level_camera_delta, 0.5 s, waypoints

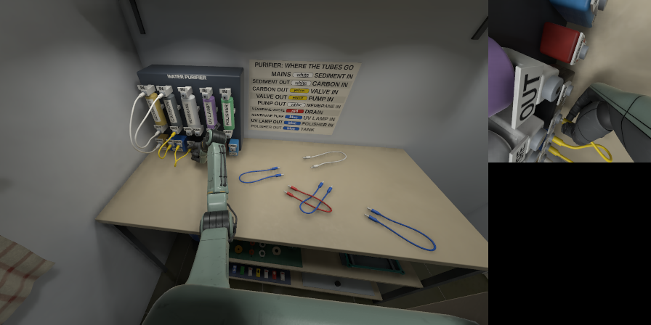R -282 554 701, -88 16 45, 22 97 7, 0, tips 22 49 147, 21 75 149, 9 54 75, -13 51 67. Base. Head -84 43. Camera 626, 0 68 73, 100 0 0

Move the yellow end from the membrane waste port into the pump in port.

R502498513500500500500t505542475i509456475m500500499r500500501 B500500500
